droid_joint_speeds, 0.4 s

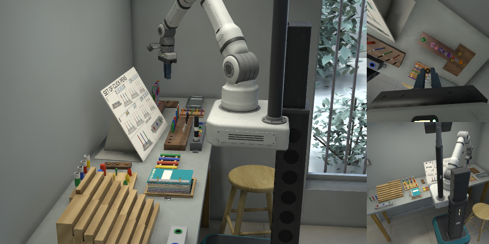R joints 48 36 97 0 47 -86, 441 -419 979, 0 -1 -100, 62 -78 1, 14. Torso joints 554. Base. Camera -53 1874 1531, 17 -93 -32, -98 -18 0

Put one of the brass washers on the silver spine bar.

[-0.28, -0.35, 0.65, -0.02, -0.28, 0.37, 0.93, 0.000, 0.000, 0.000, 0.000]
